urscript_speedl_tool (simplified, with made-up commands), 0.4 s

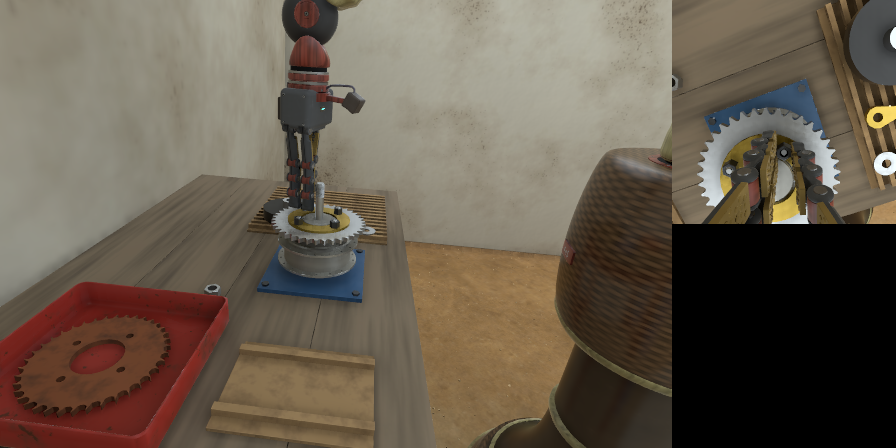R -40 226 629, 0 100 -1, 40 1 92, 13. Camera 356, 2 40 92, 100 -6 0

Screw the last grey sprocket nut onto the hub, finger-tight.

speedl(in_tool([0.000, 0.000, 0.000, -0.01, -0.01, 2.06]), a=5)
rq_move(237)
